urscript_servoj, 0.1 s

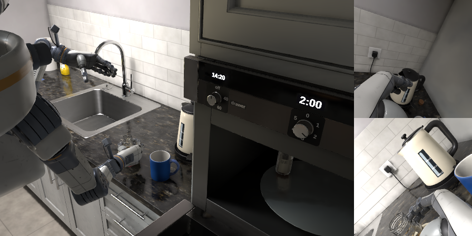R joints 21 -2 -59 51 82 34 30, 517 113 1001, 55 82 -16, 83 -55 1, 36, tips 15 15 124, 24 65 125, 7 66 125, -10 43 56, -22 41 51. L joints 26 27 16 117 75 -92 43, 438 147 1308, -1 -85 -53, -100 4 -4, 96, tips 15 12 123, 21 -106 124, 4 -106 125, -13 -107 122, -28 -104 102. Torso joints 789. Camera -150 -767 1682, 65 60 -46, 68 -73 0
servoj([0.3741, -0.0355, -1.0291, 0.8836, 1.4305, 0.5940, 0.5215]) # right
rq_move(159) # right
set_thumb([0.015, 0.015, 0.124]) # right
set_index([0.024, 0.065, 0.125]) # right
set_middle([0.007, 0.066, 0.125]) # right
set_ring([-0.010, 0.043, 0.056]) # right
set_little([-0.022, 0.041, 0.051]) # right
servoj([0.4595, 0.4626, 0.2779, 2.0460, 1.3124, -1.5980, 0.7464]) # left
rq_move(0) # left
set_thumb([0.015, 0.012, 0.123]) # left
set_index([0.021, -0.106, 0.124]) # left
set_middle([0.004, -0.106, 0.125]) # left
set_ring([-0.013, -0.107, 0.122]) # left
set_little([-0.028, -0.104, 0.102]) # left
set_torso([0.789])

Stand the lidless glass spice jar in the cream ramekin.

servoj([0.4188, -0.0549, -1.1155, 0.7713, 1.4249, 0.6474, 0.6323]) # right
rq_move(199) # right
set_thumb([0.018, 0.035, 0.121]) # right
set_index([0.022, 0.056, 0.122]) # right
set_middle([0.006, 0.059, 0.122]) # right
set_little([-0.021, 0.041, 0.051]) # right
servoj([0.4576, 0.4624, 0.2790, 2.0471, 1.3131, -1.5978, 0.7456]) # left
